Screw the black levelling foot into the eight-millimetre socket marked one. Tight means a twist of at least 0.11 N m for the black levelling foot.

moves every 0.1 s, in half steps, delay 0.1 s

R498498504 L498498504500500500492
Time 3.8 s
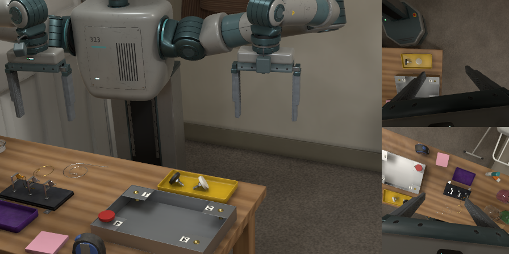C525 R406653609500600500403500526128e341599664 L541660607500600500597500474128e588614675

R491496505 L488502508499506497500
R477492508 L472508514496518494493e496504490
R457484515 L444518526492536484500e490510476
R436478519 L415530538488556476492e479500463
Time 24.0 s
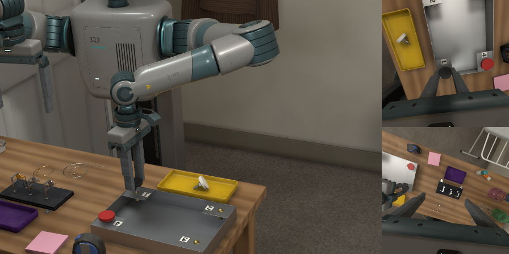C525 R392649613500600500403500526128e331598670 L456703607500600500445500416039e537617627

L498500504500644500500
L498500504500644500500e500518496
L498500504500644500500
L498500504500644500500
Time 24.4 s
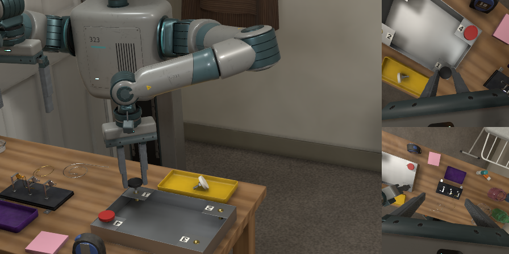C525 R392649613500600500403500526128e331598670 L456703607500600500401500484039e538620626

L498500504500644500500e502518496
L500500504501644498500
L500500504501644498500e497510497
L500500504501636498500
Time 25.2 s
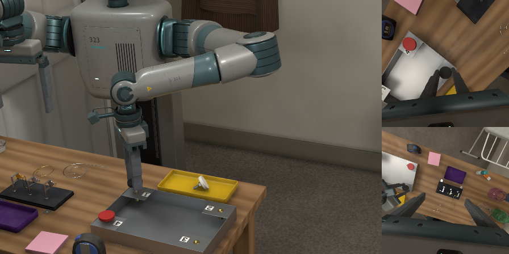C525 R392649613500600500403500526128e331598670 L456703607500600500465500593039e539624626

hold
hold
L500500504500454500510
L500500504500408500500e494490500
L499500502500370500500
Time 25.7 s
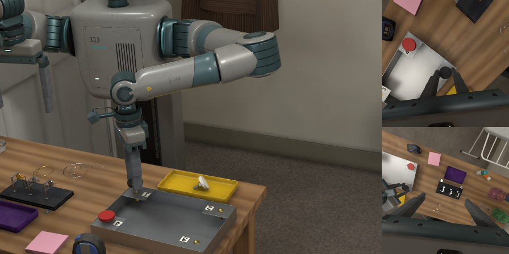C525 R392649613500600500403500526128e331598670 L456703607500600500461500592048e539624626

L499496502500360500500
L499496502500358500500e494488500
L499498502500358500500
L499498502500358500500e491482501
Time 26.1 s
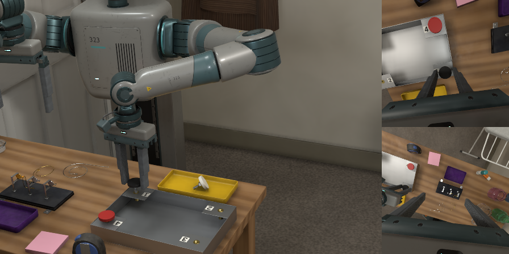C525 R392649613500600500403500526128e331598670 L456704608500600500408500539049e538622626

L499498502500358500500
L499498502500358500500
L499496502500356500500e494490500
L499498502500356500500
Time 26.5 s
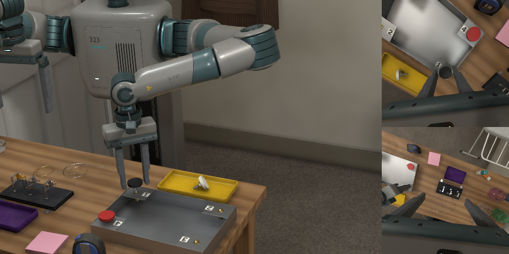C525 R392649613500600500403500526128e331598670 L456704608500600500409500458049e538619626

L499498502500358500500e491484501
L499498502500358500500
L499498502501358498500e487478501
L499498502501358498500
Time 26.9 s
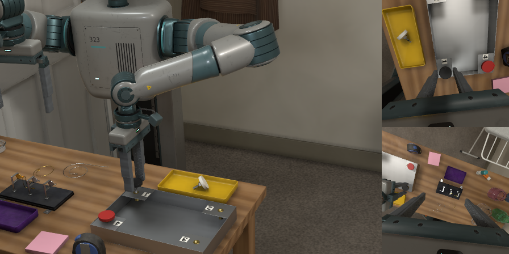C525 R392649613500600500403500526128e331598670 L456704608500600500469500405049e537617627

L499498502500358500500
L501498503500358500500e493486501
L499496502500358500500
L498498504500358500500e487480501
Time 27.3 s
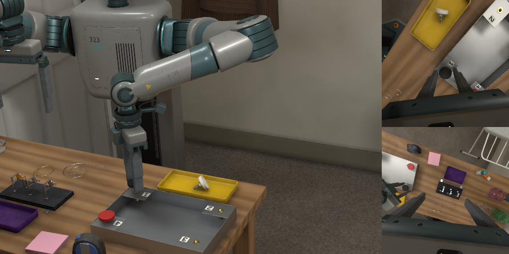C525 R392649613500600500403500526128e331598670 L456704607500600500550500413049e536614627

L498498504500356500500
L499498502500356500500e486478503
L499498502500358500500
L501498503500358500500
